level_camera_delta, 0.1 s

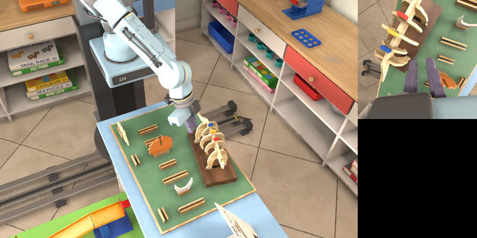R 49 852 764, 32 91 -25, -56 -4 -83, 15. Camera 1021, 0 73 68, 100 0 0

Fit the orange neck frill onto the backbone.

R482505502502481501500
